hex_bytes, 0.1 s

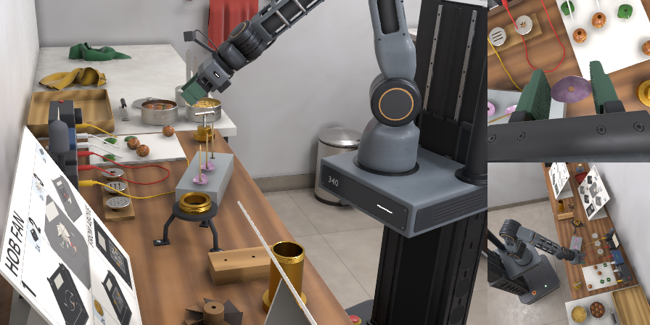R -118 395 1374, -72 69 -5, -6 1 100, 47. Base. Camera 576, 1 38 92, 100 -3 0

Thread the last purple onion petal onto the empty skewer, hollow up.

7D17C67D67CA7F8825869800800800
